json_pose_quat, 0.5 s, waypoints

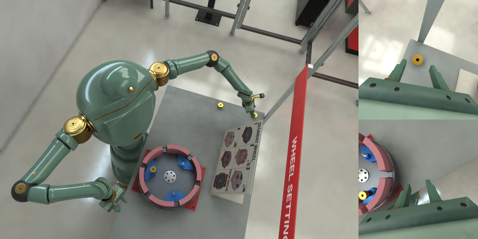R 404 -302 1030, 37 8 -93, 20 -98 0, 39. L 485 677 923, 41 33 -85, 62 -78 0, 60. Base. Camera 654 -259 2307, -28 34 -90, 68 73 6
{"right": {"position": [0.404, -0.302, 1.030], "rotation": [0.020, -0.977, -0.101, -0.189], "gripper": 0.039}, "left": {"position": [0.485, 0.677, 0.923], "rotation": [0.091, -0.907, -0.318, -0.260], "gripper": 0.060}, "base": [0.000, 0.000, 0.000]}

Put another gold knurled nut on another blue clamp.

{"right": {"position": [0.404, -0.303, 1.030]}, "left": {"position": [0.503, 0.692, 0.868], "rotation": [0.092, -0.907, -0.317, -0.260]}}
